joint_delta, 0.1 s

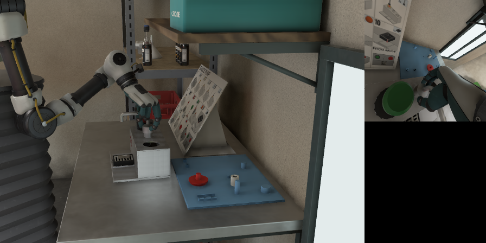R joints 4 4 114 -33 -104 63, 368 -346 140, 0 0 -100, 25 -97 0, 30, tips 16 23 125, 24 69 126, 6 67 125, -10 43 56, -22 42 51. Torso joints 427. Base. Camera -421 -1267 517, 69 67 -29, 70 -72 0

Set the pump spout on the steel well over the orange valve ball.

R496499495500508505486t501501500i499499500m500500500r500500500l500500500 B500500500
